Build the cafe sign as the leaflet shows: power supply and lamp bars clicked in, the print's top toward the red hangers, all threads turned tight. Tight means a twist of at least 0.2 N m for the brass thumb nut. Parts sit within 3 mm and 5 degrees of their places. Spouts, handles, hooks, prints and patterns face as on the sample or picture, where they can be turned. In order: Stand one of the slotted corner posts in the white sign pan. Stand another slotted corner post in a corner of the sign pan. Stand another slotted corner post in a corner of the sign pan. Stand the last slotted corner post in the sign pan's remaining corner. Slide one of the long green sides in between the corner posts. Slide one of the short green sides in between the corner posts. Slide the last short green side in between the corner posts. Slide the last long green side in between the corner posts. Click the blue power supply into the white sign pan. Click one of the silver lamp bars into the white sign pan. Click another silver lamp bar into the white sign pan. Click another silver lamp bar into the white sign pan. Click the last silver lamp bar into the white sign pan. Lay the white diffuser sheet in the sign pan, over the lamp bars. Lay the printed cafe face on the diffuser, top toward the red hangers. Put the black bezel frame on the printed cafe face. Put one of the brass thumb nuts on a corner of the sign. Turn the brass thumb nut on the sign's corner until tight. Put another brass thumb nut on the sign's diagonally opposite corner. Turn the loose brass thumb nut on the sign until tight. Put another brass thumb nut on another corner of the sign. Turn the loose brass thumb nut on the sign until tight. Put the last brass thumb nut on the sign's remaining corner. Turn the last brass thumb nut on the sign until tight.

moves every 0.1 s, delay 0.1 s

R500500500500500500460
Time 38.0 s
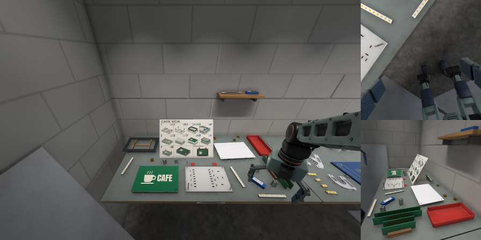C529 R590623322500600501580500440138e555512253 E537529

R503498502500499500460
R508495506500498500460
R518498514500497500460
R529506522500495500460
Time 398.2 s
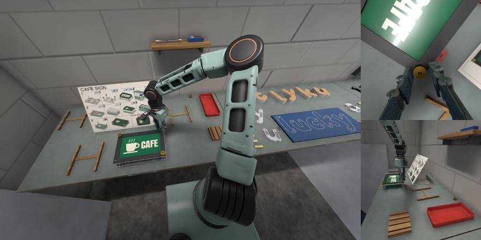C551 R468650356499600501409499542033e544540335 E492550

R499500500500444500500e512519508
R500500500501448501500
R500500500501468501500
R500500499500489500500
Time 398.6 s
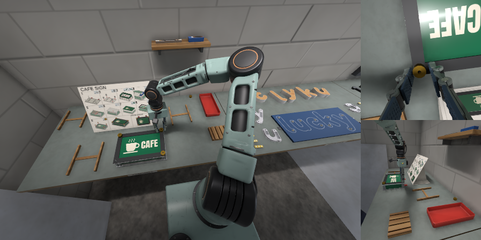C551 R467650356498600500407498463033e549547339 E492550

hold
R500500500500500500467
hold
hold
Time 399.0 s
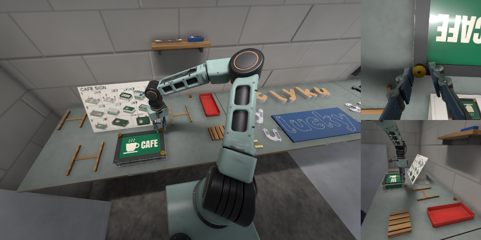C551 R468650356498600500411499454030e549548339 E492550

hold
hold
hold
R498500499500504500500
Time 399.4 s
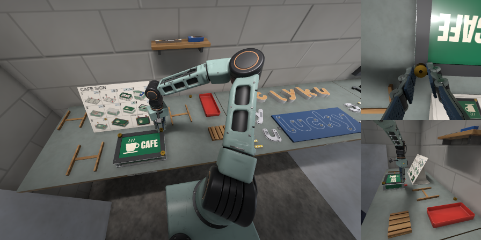C551 R468650356499600500411499454024e549548339 E492550

R498500499499523500500e496494498
R498500499499544500500
R498500499499554500500e490484493
R497500499500557500500
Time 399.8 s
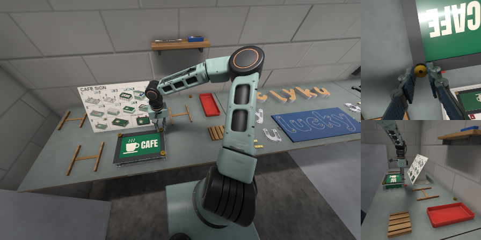C551 R468650356499600500401499485024e547545338 E492550

R497500499500557500500e486482492
R497500499499557500500
R497500499499556500500
R497500499499557500500e484483490
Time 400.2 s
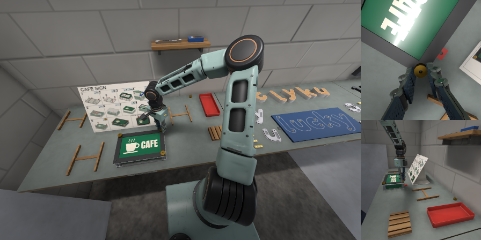C551 R468651356499600501422499563024e542538334 E492550

R497500499500557500500
R497500500500557500500
R498500500500557500500e484487490
R498500500500557501500
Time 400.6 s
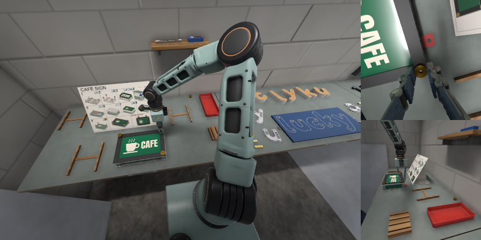C551 R468651356501600501494499600024e535530330 E492550

R498500500500557501500
R498501500500558500500
R498501500499556500500
R498501500499557500500e484492491
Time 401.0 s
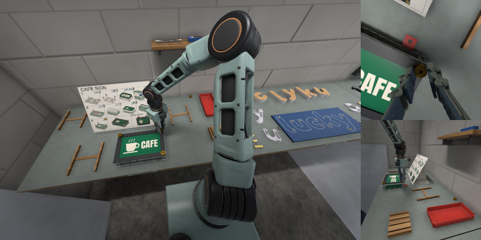C551 R468650356501600501571499571024e528525325 E492550

R498501500500557500500
R499501500500557500500
R499501500500557500500e484493490
R499501500500557499500
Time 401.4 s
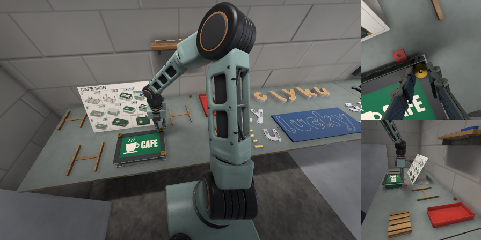C551 R468650356500600500600500495024e521521320 E492550

R499501500500556499500
R499501500500555499500
R500501500499557500500e487496492
R500501500499556500500
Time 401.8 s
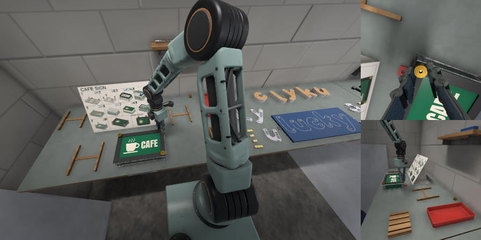C551 R467650356500600500562500422024e514518316 E492550

R500501500499556499500
R500501500499556499500e486498492
R500501500499555499500
R500501499500553499510e482498489
